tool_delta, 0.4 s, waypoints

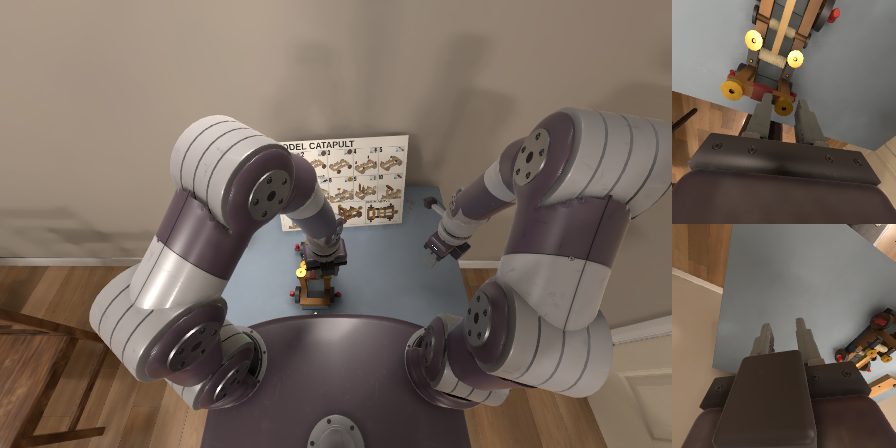R 257 637 304, 0 100 0, -82 0 -58, 34. L -26 662 277, 0 100 0, 98 0 18, 34. Base. Head 0 57. Camera 811, 0 84 54, 100 0 0

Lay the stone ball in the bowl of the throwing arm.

R500500500500500500500 L512485476500500495504 B500500500
